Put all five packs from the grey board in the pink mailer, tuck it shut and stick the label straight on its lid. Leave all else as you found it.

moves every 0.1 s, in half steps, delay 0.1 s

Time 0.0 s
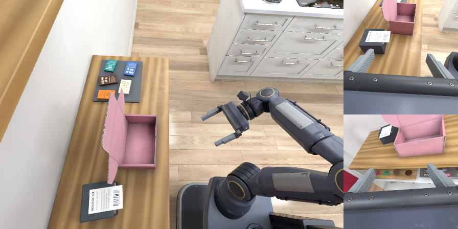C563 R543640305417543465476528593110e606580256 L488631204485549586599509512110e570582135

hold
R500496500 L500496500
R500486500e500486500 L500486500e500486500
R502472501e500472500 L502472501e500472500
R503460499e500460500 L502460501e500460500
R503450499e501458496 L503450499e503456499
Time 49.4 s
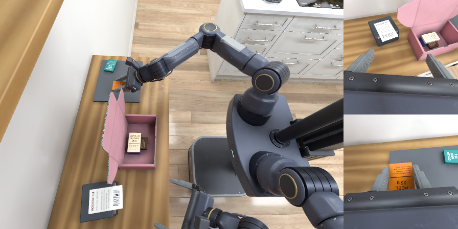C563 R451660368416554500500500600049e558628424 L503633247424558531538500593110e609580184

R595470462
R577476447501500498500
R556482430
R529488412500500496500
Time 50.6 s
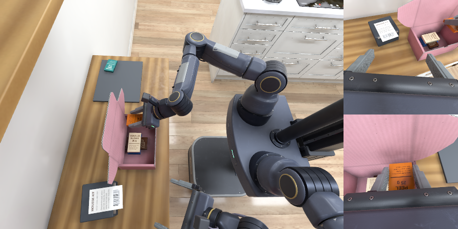C563 R468654315422562500500500600049e531623389 L503633247424558531538500593110e609580184

R496496434499500497500e478498435
R500496463
hold
hold
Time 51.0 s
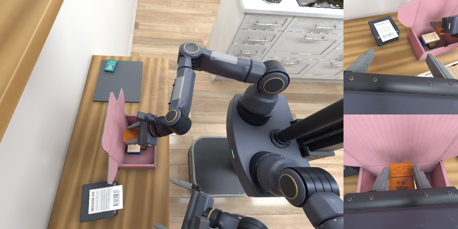C563 R467653303423564500500500600049e528623380 L503633247424558531538500593110e609580184

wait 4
R501498503
hold
hold
R499530502500500494500
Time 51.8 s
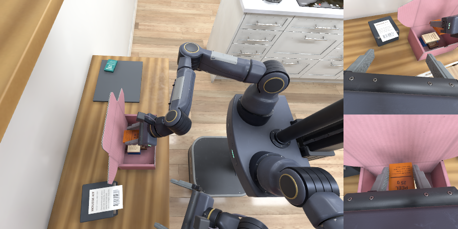C563 R467653304423564500500500600049e528623380 L503633247424558531538500593110e609580184

R495560502500500489500
R495570502500500489500
R497558503499500491500
R499544502
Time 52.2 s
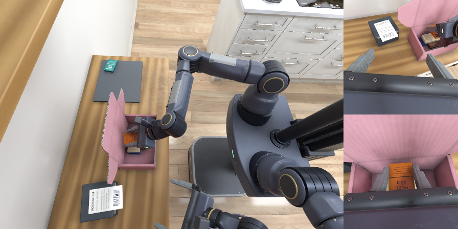C563 R466665304427568500500500600049e528628379 L503633247424558531538500593110e609580184

R501532503499500497519
R502516501
hold
hold
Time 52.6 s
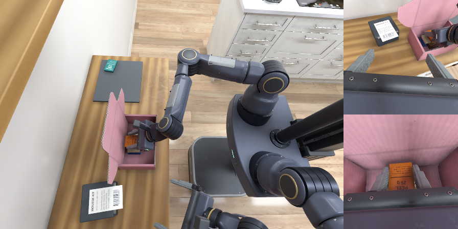C563 R466670304428570500500500600056e528630379 L503633247424558531538500593110e609580184

R501500503
hold
hold
hold
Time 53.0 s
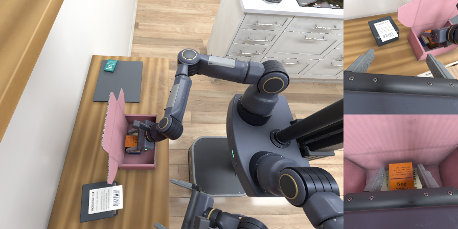C563 R466671304428570500500500600068e528630379 L503633247424558531538500593110e609580184

R508472501e499494497
R514446503500500500503
R517428516
R518430535501502503510
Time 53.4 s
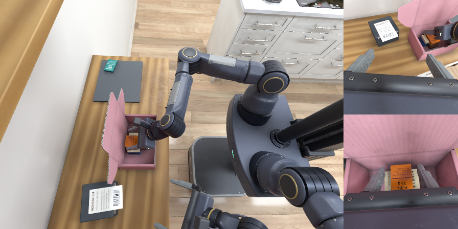C563 R468662305428570500500500600068e528626381 L503633247424558531538500593110e609580184

R517446565500504506500
R515470592500506506513e530492576
R512484610501508507500e540502589
R513488613501508509508e548500590
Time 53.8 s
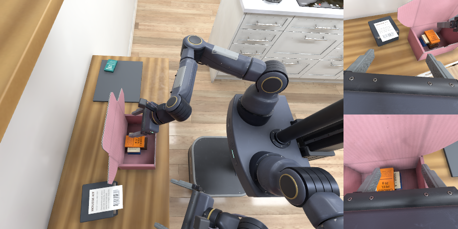C563 R471654322425567503504500600086e534623395 L503633247424558531538500593110e609580184

R513490613501508509500e553500588
R512492615501508509508e562500587
R505494612501506507500e563500579
R497496611501506507500e566504572
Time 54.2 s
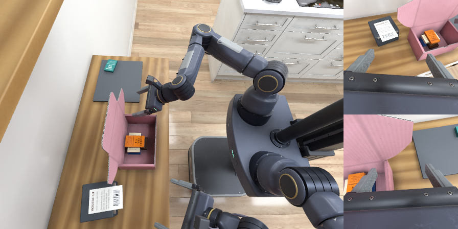C563 R472652345422562507509500600102e547623414 L503633247424558531538500593110e609580184

R487502609501506507500
R478508603500506506500
R467512605500504504500
R458514600500502504503e544516530
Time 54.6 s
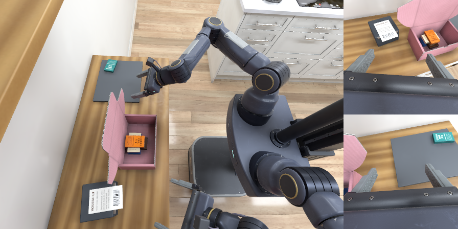C563 R467654367420559510513500599102e559624425 L503633247424558531538500593110e609580184

R453518602500504504500e539518526
R450520598e529518518
R451520597500502504500e525518514
R450520598500502504500
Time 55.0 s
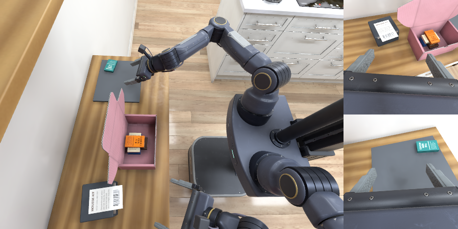C563 R457658388418557512515500599105e566628430 L503633247424558531538500593110e609580184

R451520597500504504500
R451520597
R460518579501502503500
R470512559
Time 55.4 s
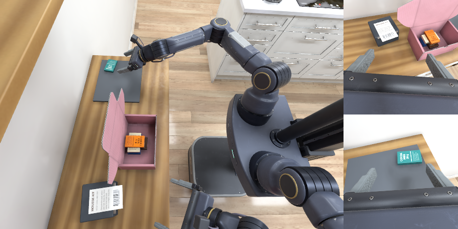C563 R446663407418555514517500599105e567629430 L503633247424558531538500593110e609580184

R483504532e495512496
Re497512497
Le499506497
R503498499
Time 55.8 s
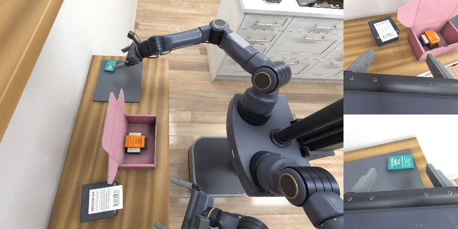C563 R444663412417555514517500599105e566630430 L503633247424558531538500593110e609580184

hold
hold
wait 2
R501498496
hold
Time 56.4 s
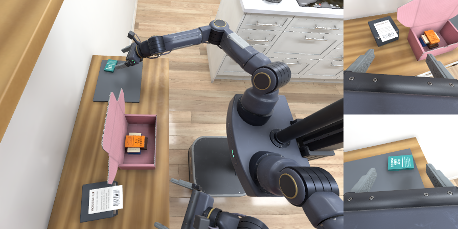C563 R444663411417555514517500599105e566631430 L503633247424558531538500593110e609581184

hold
hold
R486508503
R467520506
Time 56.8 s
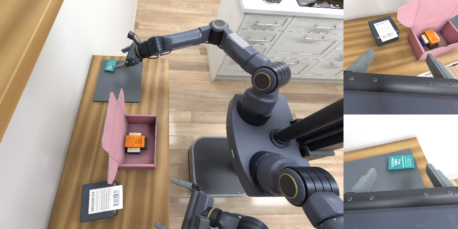C563 R443664411417554514517500599105e566631429 L503633247424558531538500593110e609581184

R447532509
R438536510
R442538509499500502500
R457536506
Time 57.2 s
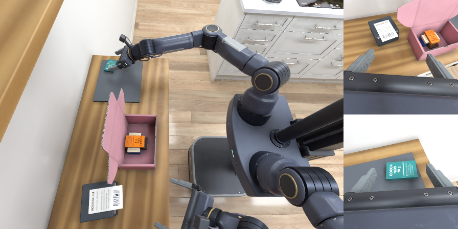C563 R431672413417555514517500599105e556634422 L503633247424558531538500593110e609581184

R472534506
R484528502
R495518502
R500506500
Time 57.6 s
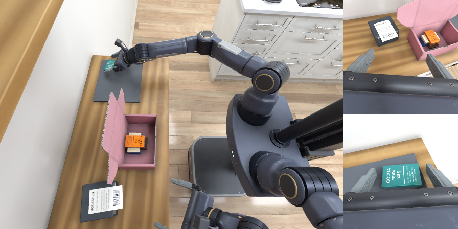C563 R426678414417554514517500599105e552638418 L503633247424558531538500593110e609581184

hold
R503498499500500500466
hold
hold
hold
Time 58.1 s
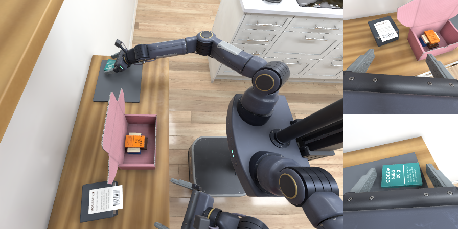C563 R427678414417554514517500599093e552638418 L503633247424558531538500593110e609581184

hold
hold
hold
hold
R508472497
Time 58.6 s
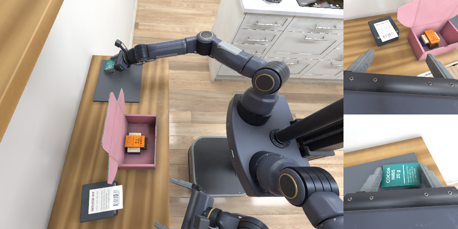C563 R427678414417554514517500599078e552638418 L503633247424558531538500593110e609581184

R516446491
R533440472
R548456450500498500500
R560468429500496500500e531494525
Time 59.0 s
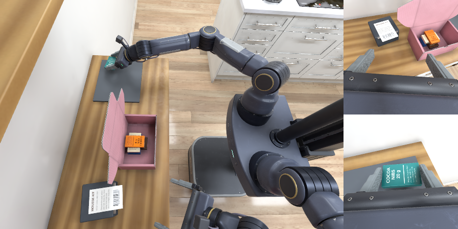C563 R432668408417554514516500599078e556632422 L503633247424558531538500593110e609581184

R568472422500494500500
R571476419
R569476418500496500500
R569476418500494500500
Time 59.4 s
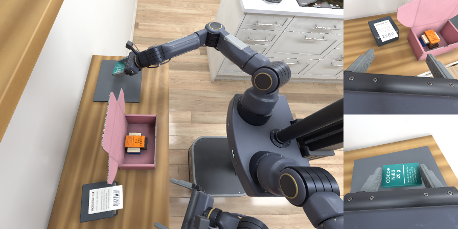C563 R446663392416554511513500599078e562631427 L503633247424558531538500593110e609580184

R572476417500494500500e509498506
R571476419500496500500e502502501
R568478415498496499500
R565476412499494497500
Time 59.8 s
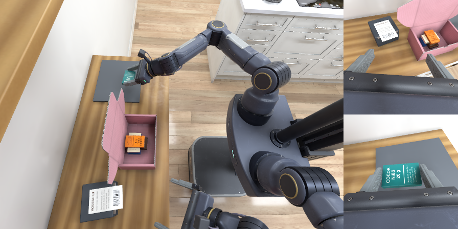C563 R461658375416554508510500600078e563630428 L503633247424558531538500593110e609580184

R561478412501494498500
R552482409501496498500
R540486406501496498500e451498466
R527488401500496496500e439500452
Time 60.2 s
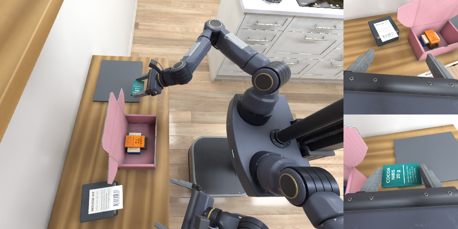C563 R472655357417555505506500600078e556628423 L503633247424558531538500593110e609580184

R514490400500496496500e432496438
R504494394500496496500e428496426
R496498391500496494500e428496415
R493498394500496494500e434494411
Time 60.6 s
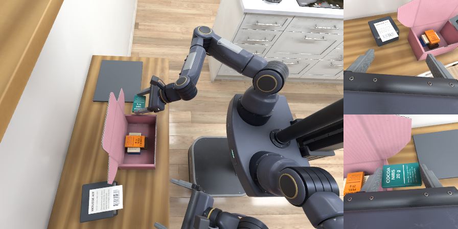C563 R473653335418558503504500600078e542627408 L503632247424558531538500593110e608580184

R494500392499496493500e441496410
R493496394498496495500e448496404
R493494394500496496500e455494407
R494498413500498496500e467494420
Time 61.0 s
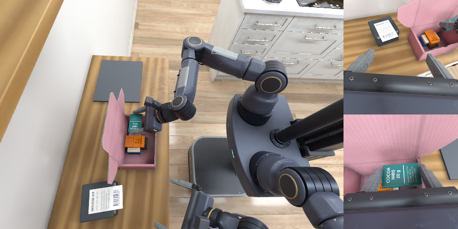C563 R471653313421562501501500600078e531626388 L503633247424558531538500593110e609581184

R496498434499498497500e479496440
R499498465e489500463
hold
hold
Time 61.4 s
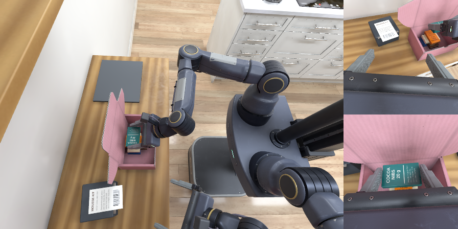C563 R470653303422563500501500600078e528625380 L503633247424558531538500593110e609580184

hold
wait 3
R500498504
hold
hold
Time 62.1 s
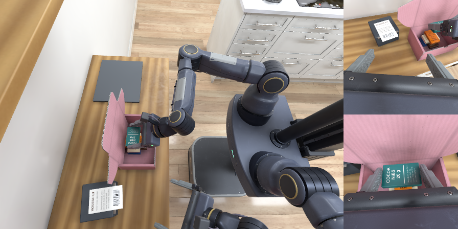C563 R470653304422563500500500600078e528625380 L503633247424558531538500593110e609580184

hold
R499524502500500494500
R495550502500500489500
R492556503499500491500
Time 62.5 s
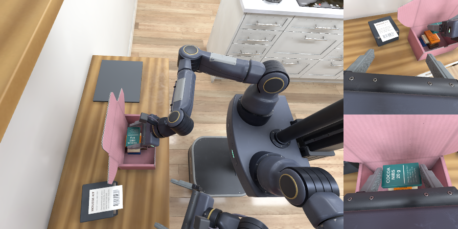C563 R469658304424565500500500600078e528627380 L503633247424558531538500593110e609580184

R495548502499500493500
R499536502
R502526501501500498520
R504514501
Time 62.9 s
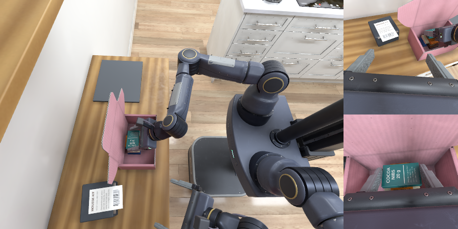C563 R468667304427568500501500600078e528631380 L503633247424558531538500593110e609580184

hold
hold
hold
hold
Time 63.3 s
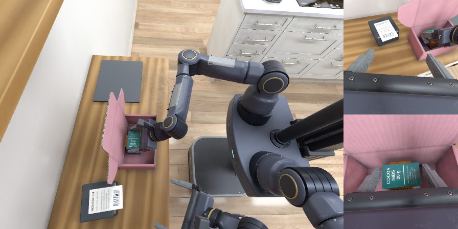C563 R468668304427568501501500600098e528632380 L503633247424558531538500593110e609581184

hold
hold
R508480501e500498500 L492498503500508500495
R514460501500500500497 L479498504498516499485
R517438500499500502500 L465498506496526499500
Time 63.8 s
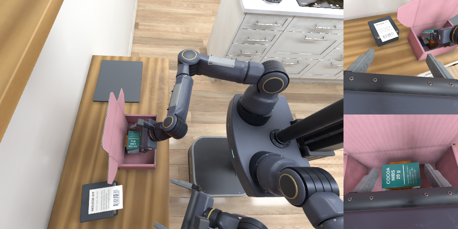C563 R469665304427568500500500600098e528630380 L502633247426558533541500591110e606584182

R516426498 L458498507494532498475
R512416498500500504488 L456498508495536496500
R505414498500500504481 L456498508495536496478
R499412497500500506500e498458488 L456498508494536498500
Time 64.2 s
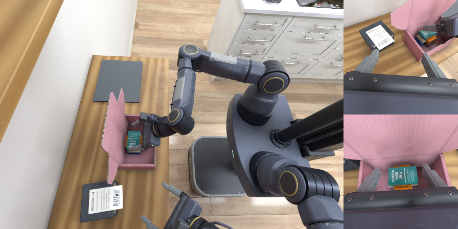C563 R471650304425566500500500600078e528621380 L493633248436561548561501579078e593601176

R497414497500500506491e499462487 L456498508494536498491
R499414497500500506500e501460492 L458498509494536498500
R498414499500500506490e502458490 L458498509494536498490
R498414499500500506500e503460488 L457498506494534498500
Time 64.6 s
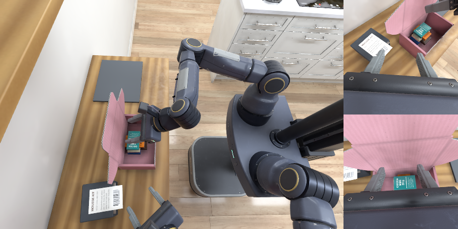C563 R471632302423563500500500600060e528612377 L483633250452564560579502561060e577612179

R497412497500500506491 L455498506494536498491
R497414497500500506500 L457498506494536498500
R497414497500500506492 L458498507494536498493
R490422498500500506500 L457502511494534498500
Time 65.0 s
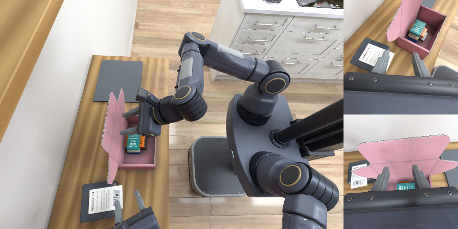C563 R470614301420560500500500600041e529603374 L473633251471567569593502538042e560615188

R477434497500500506500 L457504517494534498500
R457454494500500504500 L457508526494534498500
R440472493e494496465 L459510533494534498500
R442486494 L466512532496528499500
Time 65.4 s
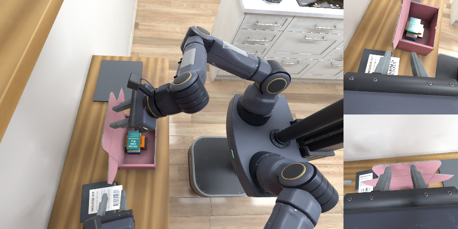C563 R463602300418557500500500600040e530598369 L464634254490569571599501513041e543614205

R452492496 L474508526496522499500
R475496499 L488504514
R494496500 L497500507498504499500
hold
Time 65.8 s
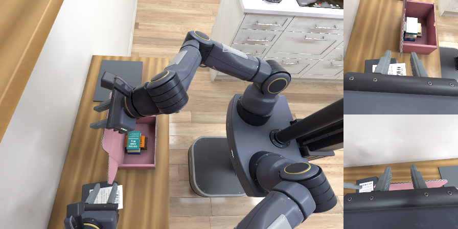C563 R454601299418557500500500600040e529598366 L459636259500570571600500500041e536613216

hold
R499504504 L504512517
R497510503 L503528531
R495516502 L502534538
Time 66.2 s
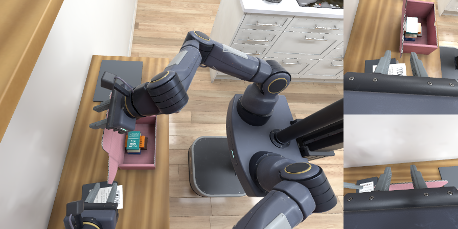C563 R454602299418557500500500600040e529599366 L459638261501571571600500499041e536615216

R496518500 L503532536
R496516500 L504530534
R497512501 L503526529
R499506502 L503516520
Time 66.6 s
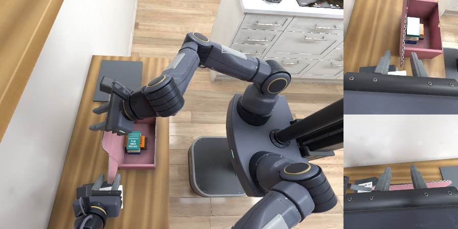C563 R452605299418557500500500600040e528601366 L459645267501571571600500499041e535619216

hold
hold
L504498501500500500460
hold
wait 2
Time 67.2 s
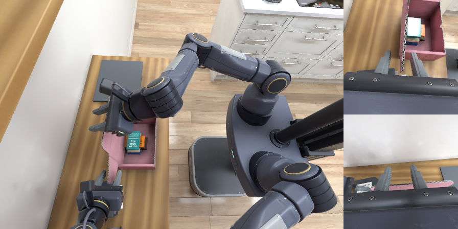C563 R452606299418557500500500600040e528601366 L459646269501571571600500499041e535619216

hold
hold
hold
hold
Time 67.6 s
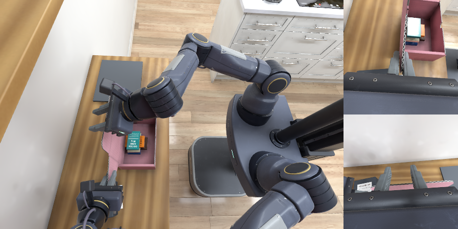C563 R452606299418557500500500600040e528601366 L459646269501571571600500499003e535619216

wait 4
L504498501
hold
hold
R525514501
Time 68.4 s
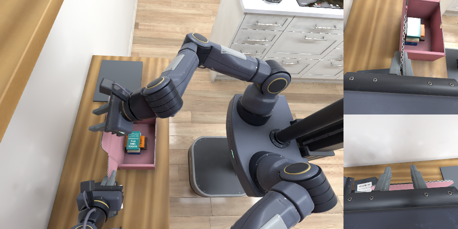C563 R452606299418557500500500600040e528601366 L459646269501571571600500499003e535619215

R549528502
R561532503
R559540502e498522521
R552554504e496530516
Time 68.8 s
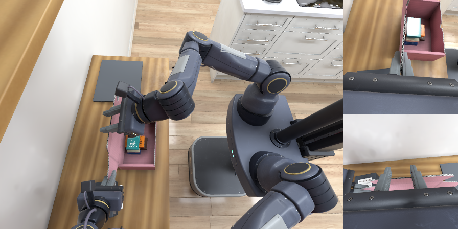C563 R462609299417556500500500600040e529603371 L460646269500571571600500500003e536620215

R546560503
R535562503 L504498501500500500500
R525564501
R510570502
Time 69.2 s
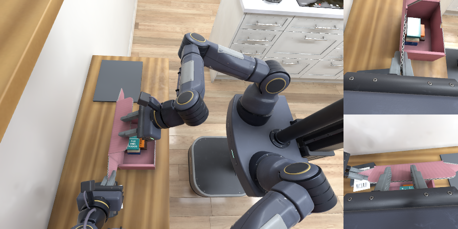C563 R470620299417556500500500600040e528608374 L459646269500571571600501499003e536620215

R496568500
R484562502
R478554502e496538500
R478546502
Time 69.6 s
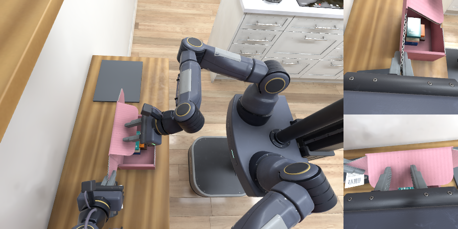C563 R469633299418557500500500600040e527615375 L459646269500571571600501500003e536620215

R484540502
R506524513500492500500
R532506523500484500500
R552490538499476497500
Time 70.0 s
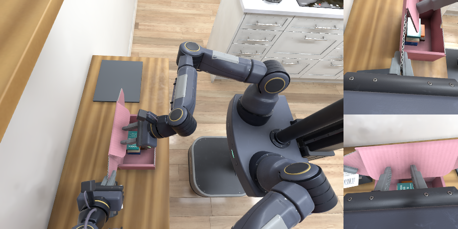C563 R468639300418556497496500600039e528618380 L459646269500571571600500500003e536620215

R562486549499468497500
R554486558501466498500e547512609
R541488566501462498500e560516614
R519490572501460496500e569516607
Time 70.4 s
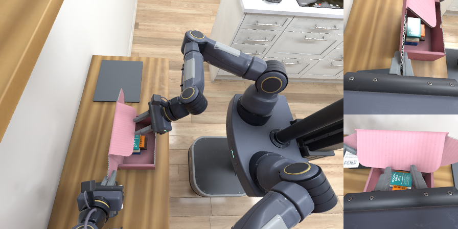C563 R479637310421557479474500597040e537619401 L460646269500571571600500500003e536619215

R503492579502460494500e575518599
R495494582502460494500e573522587
R493492583501460496500e572516574
R493494581503460497500e562522555 Le499504504
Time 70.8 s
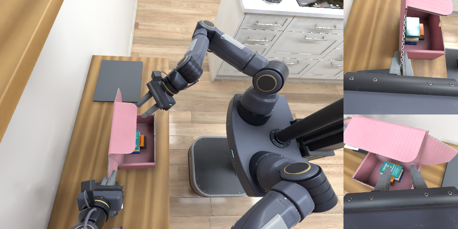C563 R479636326432561459448499586040e552623420 L459646269500571571600500500003e536620215

R492490581503460497500e547528538
R490492569501460496500
R486494563503458497500
R482496551503458497500
